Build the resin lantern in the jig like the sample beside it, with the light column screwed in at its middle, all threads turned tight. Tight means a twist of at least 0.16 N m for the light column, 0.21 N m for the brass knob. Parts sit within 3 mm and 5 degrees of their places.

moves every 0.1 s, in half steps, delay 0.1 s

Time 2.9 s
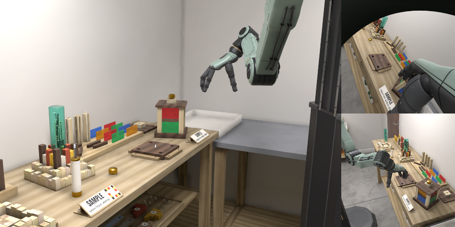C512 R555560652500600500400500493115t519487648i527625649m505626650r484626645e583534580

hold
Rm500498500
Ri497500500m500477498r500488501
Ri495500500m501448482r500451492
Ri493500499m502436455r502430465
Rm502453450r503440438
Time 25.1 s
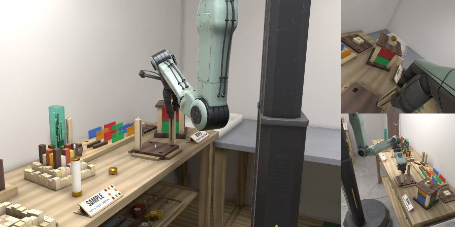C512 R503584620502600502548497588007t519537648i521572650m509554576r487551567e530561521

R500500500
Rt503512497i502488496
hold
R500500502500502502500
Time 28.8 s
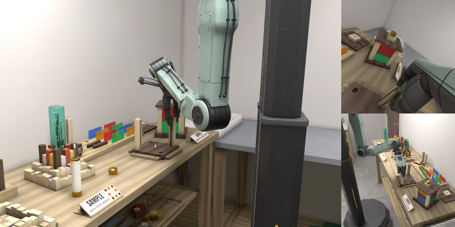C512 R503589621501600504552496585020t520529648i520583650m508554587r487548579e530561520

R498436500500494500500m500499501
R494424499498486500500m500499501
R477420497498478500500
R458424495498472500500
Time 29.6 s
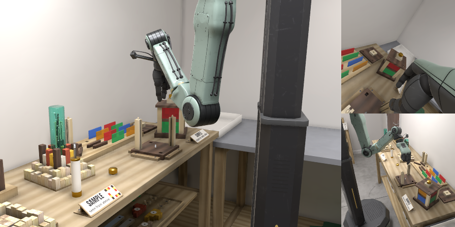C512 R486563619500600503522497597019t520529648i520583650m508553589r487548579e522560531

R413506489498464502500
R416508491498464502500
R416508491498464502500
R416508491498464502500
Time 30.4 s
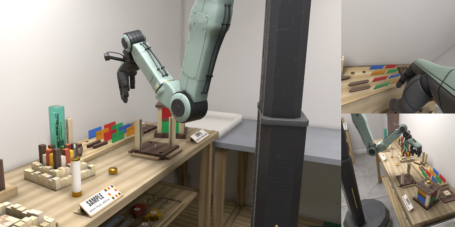C512 R448565614500600502467498594019t520529648i520583650m508553589r487548579e512557537

R416508492498464502500
R416506492498464502500
R414506491500464502500
R411508489500464502500
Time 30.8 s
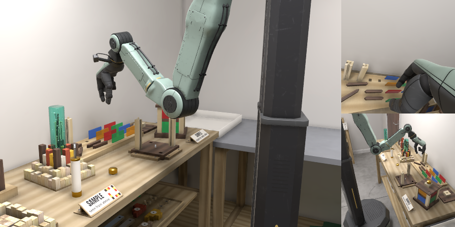C512 R429567612500600500442500581019t520529648i520583650m508553589r487548579e504554542

R409510490498464502500
R408512490498464502500
R409522490500466500500
R414536491500468500500
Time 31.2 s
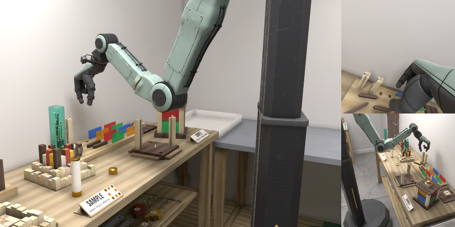C512 R409569610500600500422500562019t520529648i520583650m508553589r487548579e495550547

R435556492498470502500
R462568496498476502500
R484564500500486502500
R496548501
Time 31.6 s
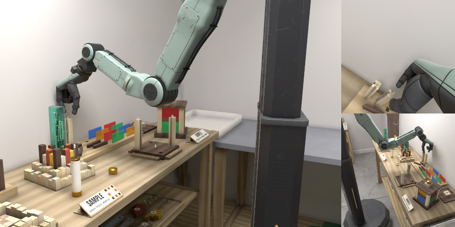C512 R396581608501600500411501545019t520529648i520583650m508553589r487548579e491548549

R502538500
R502532500
R502520500
hold
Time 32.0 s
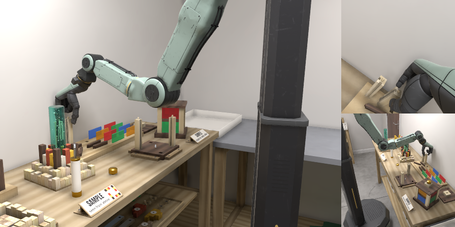C512 R396589608501600500410500544019t520529648i520583650m508553589r487548579e493549548

hold
hold
R500500500i500498500
Rt500504500i500494500
hold
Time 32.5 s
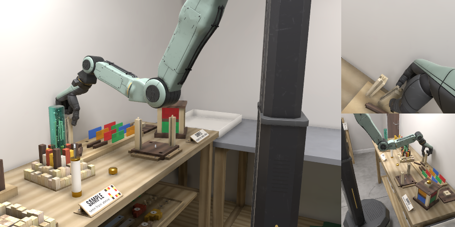C512 R396589608500600500410500544019t520529648i520582650m508552589r487548579e493549548

Rt500504500i501494500
Rt500504500i501494500
Ri501494500
Rt499503500i500494500
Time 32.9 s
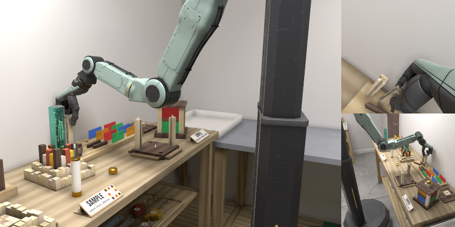C512 R396589608500600500410500544010t520535648i521575650m508552589r487548579e493549548

Rt500499500i500498499
Rt500505499i500495498m500500499r500500499
Rt501510498i501491497m500500496r500500497
R500498500t501514496i502489496r500500496
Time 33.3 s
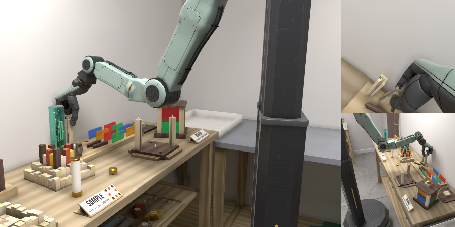C512 R396589608500600500410500544008t519535649i521572650m508553589r487548579e493549548

R500484500m500500496
R500464500i502488497m500500496r500500497
R504444499500508502500i502487497m500500496r500500497
R512428497500518500500m500500496r500500497
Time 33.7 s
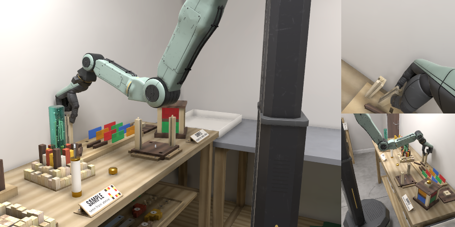C512 R396584608500600500411500545006t519537648i521572650m508553583r487548575e492548548

R531424491500526500500i502487496m500500496r500501497
R550426485500532500500t502512497r500501497
R571448478500536498500m500500497r500501497
R584470475500536498500m500501497r500501497
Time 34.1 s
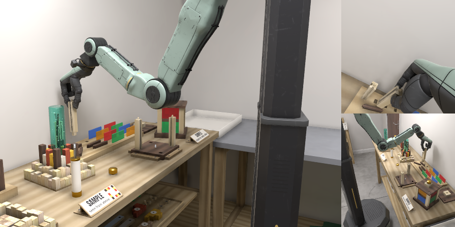C512 R405567606499600501422498563007t519536648i522571650m508553579r487549571e495551545

R590488473500536498500
R588496474500538498500
R585500476500538498500m500500499r500502499
R583500479500538498500
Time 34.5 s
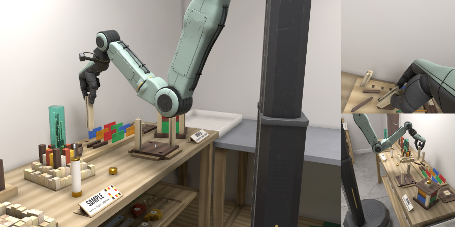C512 R425565600498600501444498583007t519536648i522571650m508554576r487550568e506556536

R583500479500538498500
R584500481500536498500
R584498483500536498500
R585498485500538498500
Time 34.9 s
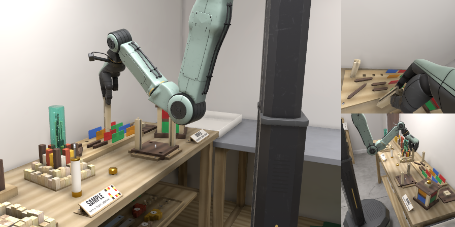C512 R443564596498600502469498595007t519536648i522571650m508554576r487552567e516559529

R583500487500538498500
R586500489499538496500
R588498492499538496500
R588498498500536498500
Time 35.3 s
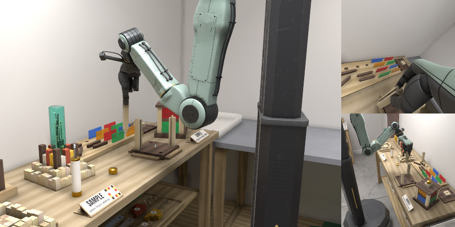C512 R462563593499600502498498600007t519536648i522571650m508554576r487552567e524560524

R590502508500536498500
R594508515501538496500
R582528518501536496500
R569552515500534498500
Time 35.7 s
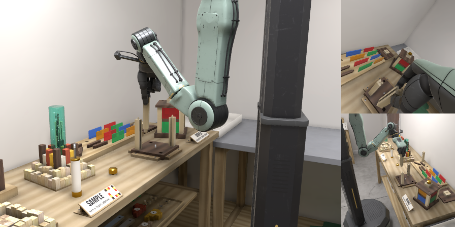C512 R482564595499600503526498597007t519536648i522571650m508554576r487552567e531561519

R547570510500530498500
R524578505502526498500
R509566502502516498500
R502544500500506498500
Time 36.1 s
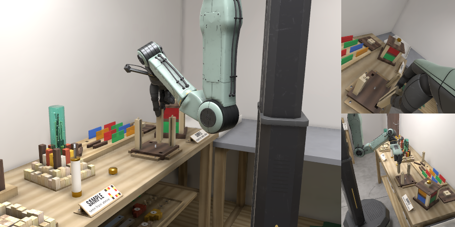C512 R491580597500600502546498589007t519536648i522571650m508554576r487552567e537560513

R500522500
hold
Rt503512497
hold
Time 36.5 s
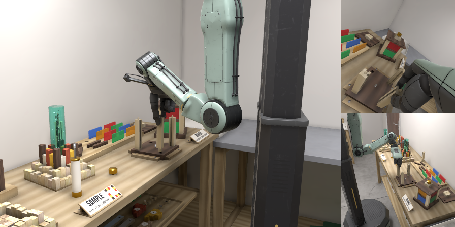C512 R491584597501600502547498588007t520536648i522571650m508554576r487552567e538560513

hold
R502502500502502500500
R502502502502504500500
R502504502502504500500
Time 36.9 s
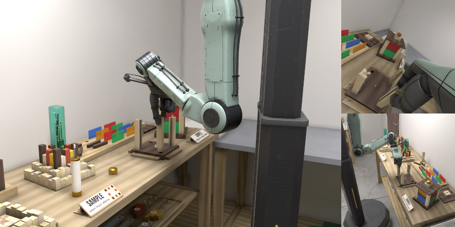C512 R491584597501600503548497588007t521536648i522571650m508554576r487552567e538560513

R500506500502504500500
R500508500
R500510500
R500510500
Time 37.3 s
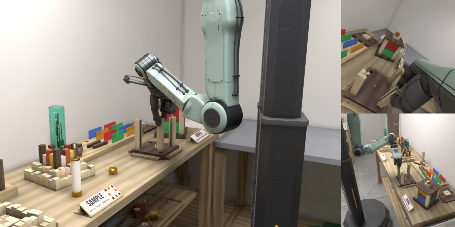C512 R491586598501600504550496587007t521536648i522571650m508554576r487552567e538560513

R500512498
R500500500
hold
hold
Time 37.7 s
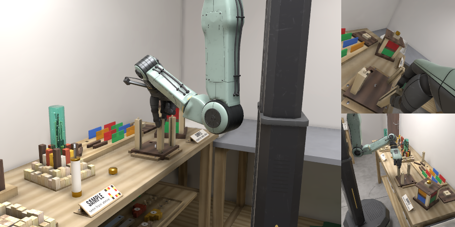C512 R491586598501600504550496587007t521536648i522571650m508554576r487552567e538560513

hold
hold
hold
R500498500
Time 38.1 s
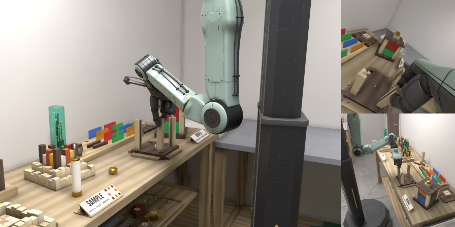C512 R491586598501600504550496587007t521536648i522571650m508554576r487552567e538560513

R500494498
R500488498
hold
hold
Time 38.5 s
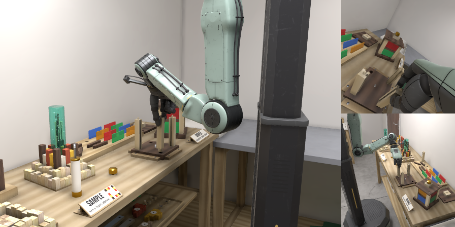C512 R491584598501600504550496587007t521536648i522571650m508554576r487552567e538560513

hold
hold
R500502500500498498500
R500504500
R500504500500498498500
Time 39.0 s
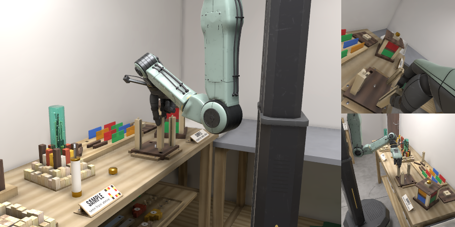C512 R491585598502600504549496587007t521536648i522571650m508554576r487552567e538560513

R500506500500496498500
R500510500
R500510500t500512497
R500510500
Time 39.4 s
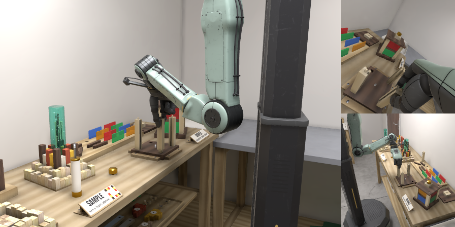C512 R491587598503600503547496588007t521536648i522571650m508554576r487552567e538560512

R500510500
R502510500
R502512500
R500510500
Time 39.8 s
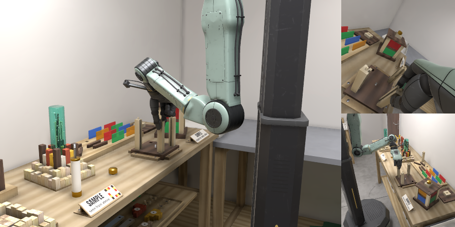C512 R491589598503600503547496588007t520536648i522571650m508554576r487552567e539560511

hold
hold
Rt501511497i501489496
Rt501505499i501495499
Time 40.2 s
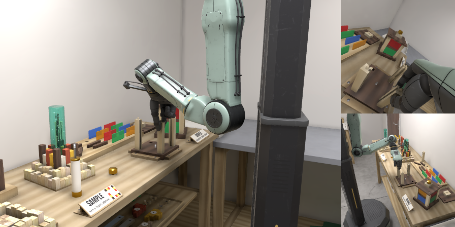C512 R491590598503600503547496588007t520536648i521571650m508554576r487552567e539560511

Rt500499500i501500500
Ri500501500
Rt500499500
Ri500501500
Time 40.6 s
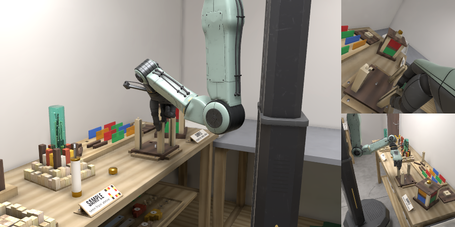C512 R491590598503600503547496588010t520534648i521573650m508554576r487552567e539560511

Rt500498500i500502500
Rt500494500i499507500m500500502r500499502
Rt499492500i498510499r500498506
Rt500495500i499508499m500499508r500499506
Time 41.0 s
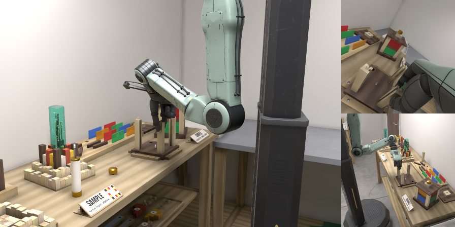C512 R491590598503600503547496588018t520529648i521579650m508554577r487551570e539560511

Rt499499500i499504500m500499505r500499507
Rt500502500m500499508r500499506
Rm500500506r500498505
Ri500499500m500500506
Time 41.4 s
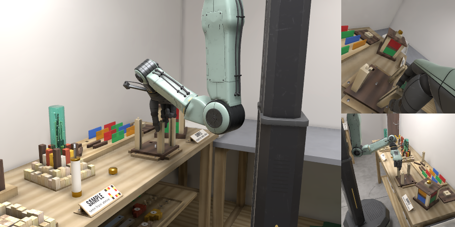C512 R491590598503600503547496588020t520529648i520584650m508552586r487549578e539560511

hold
Rr500500501
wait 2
R500484500
R500458500
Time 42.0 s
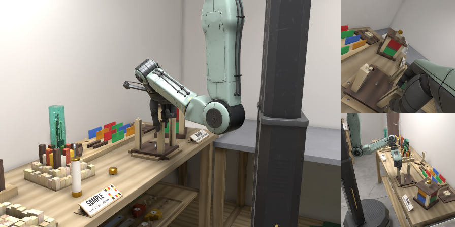C512 R491589597503600503547496588019t520529648i520583650m508552589r487549580e539560512

R498436500500496500500
R494424499500488500500
R480418501498480500500
R459418501498472500500
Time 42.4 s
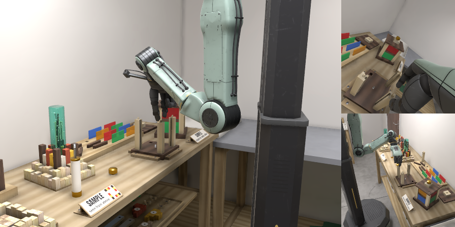C512 R490574598502600504542495591019t520529648i520583650m508552589r487549580e534561516

R434436501498468500500
R414460499498464500500
R405482499498462500500
R403496499498462500500
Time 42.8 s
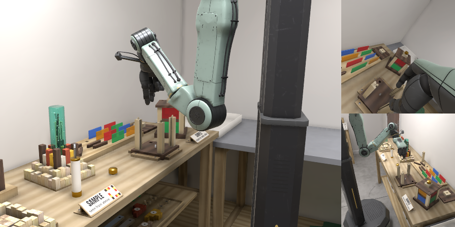C512 R474562597502600503517497599019t520529648i520583650m508552589r487549580e524560525

R405502499498464500500
R408502501498464502500
R410502500498462502500
R412502500498462502500
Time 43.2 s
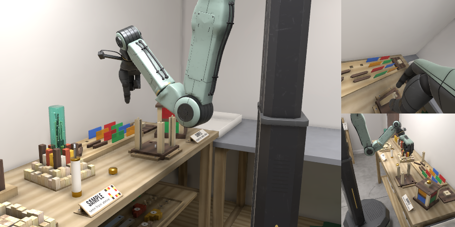C512 R453562597502600502488498599019t520529648i520583650m508552589r487549580e515559530

R412502500498462502500
R412504500498462502500
R412504500498462502500
R412502500498464502500
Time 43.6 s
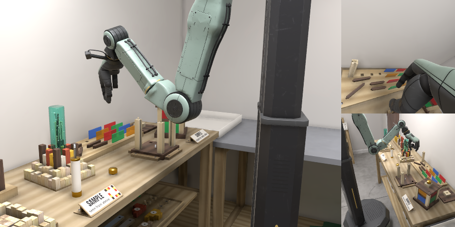C512 R433562597501600501460499591019t520529648i520583650m508552589r487549580e506556534

R410502500498464502500
R408504501498462502500
R406506501498462502500
R403508499498462502500
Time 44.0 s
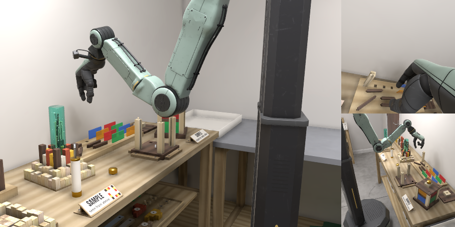C512 R413563597501600501435500576019t520529648i520583650m508552589r487549580e496552540

R407526499498464502500
R416548501498466502500
R441572501498468502500
R465588500499470504500
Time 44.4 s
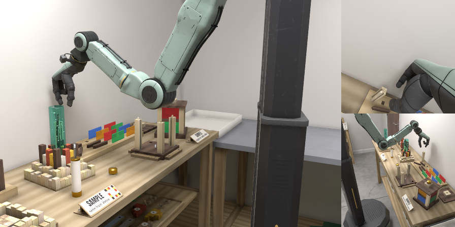C512 R393570596502600500417501555019t520529648i520583650m508552589r487549580e488548544

R485582499499480504500
R498562500
R502546500500500502500
R502536500
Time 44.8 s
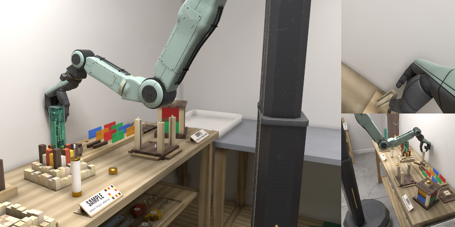C512 R390586596501600499410501545019t520529648i520583650m508552589r487549580e490549544

R500522500
hold
hold
R502500500i500498500
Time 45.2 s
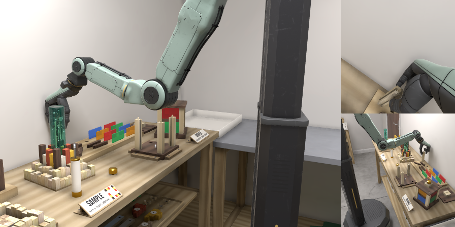C512 R390589596500600500411500545019t520529648i520583650m508552589r487549580e491549543

Rt500503500i501495500
Rt500504500i501494500
Rt500504500i501494500
Rt500504500i500494500
